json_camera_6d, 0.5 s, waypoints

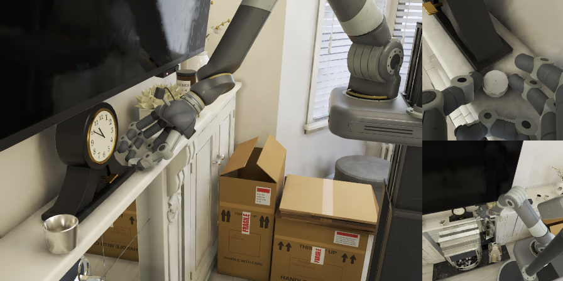R -171 42 993, -66 72 -23, -59 -30 75, 34, tips 0 -25 176, 30 37 179, 0 32 180, -30 -25 119. Camera 1504, 2 -94 -35
{"arm": {"position": [-0.171, 0.042, 0.993], "rotation": [-0.466, -0.630, -0.621, -0.590, -0.302, 0.749], "gripper": 0.034, "thumb": [0.000, -0.025, 0.176], "index": [0.030, 0.037, 0.179], "middle": [0.000, 0.032, 0.180], "ring": [-0.030, -0.025, 0.119]}}

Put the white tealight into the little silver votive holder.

{"arm": {"position": [-0.164, 0.027, 0.993], "rotation": [-0.466, -0.630, -0.621, -0.590, -0.301, 0.749], "gripper": 0.019, "thumb": [0.000, -0.020, 0.175], "index": [0.030, 0.037, 0.178], "middle": [0.000, 0.028, 0.180], "ring": [-0.030, -0.025, 0.120]}}
